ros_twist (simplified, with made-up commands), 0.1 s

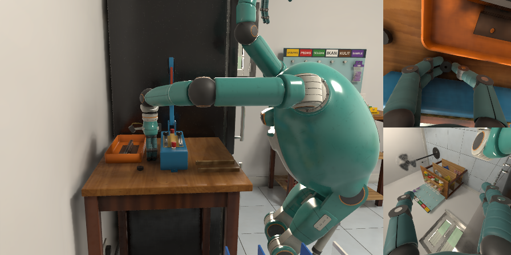R 120 -243 624, -49 -50 -71, 70 26 -66, 126, tips 0 -75 146, 12 74 147, -12 74 147. L 621 129 16, 0 1 -100, 35 -94 -1, 14, tips 0 16 144, 12 -15 146, -12 -16 146. Base. Camera 307 1211 381, 13 -97 -21, -99 -14 1

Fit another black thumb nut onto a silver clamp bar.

right_twist: {linear: {x: 0.000, y: 0.000, z: 0.000}, angular: {x: 0.00, y: 0.00, z: 0.00}}
right_gripper: {position: 0.126}
right_thumb: {thumb_x: 0.000, thumb_y: 0.000, thumb_z: 0.000}
right_index: {index_x: 0.000, index_y: 0.000, index_z: 0.000}
right_middle: {middle_x: 0.000, middle_y: 0.000, middle_z: 0.000}
left_twist: {linear: {x: 0.000, y: 0.000, z: 0.084}, angular: {x: 0.00, y: 0.00, z: 0.00}}
left_gripper: {position: 0.000}
left_thumb: {thumb_x: 0.000, thumb_y: 0.000, thumb_z: 0.000}
left_index: {index_x: 0.000, index_y: 0.000, index_z: 0.000}
left_middle: {middle_x: 0.000, middle_y: 0.000, middle_z: 0.000}
cmd_vel: {linear: {x: 0.000, y: 0.000}, angular: {z: 0.00}}
